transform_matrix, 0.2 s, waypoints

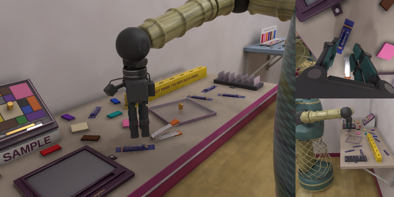R 446 293 62, 0 0 -100, 96 -26 0, 38. Base. Camera -159 508 388, 87 -35 -35, -40 -92 -5
matrix: 0.263 0.965 0.000 0.446 0.965 -0.263 -0.001 0.293 -0.001 0.001 -1.000 0.062; gripper: 0.038
base: 0.000 0.000 0.000

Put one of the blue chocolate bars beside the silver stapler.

matrix: 0.330 0.944 0.003 0.443 0.944 -0.330 0.003 0.310 0.003 0.002 -1.000 0.056
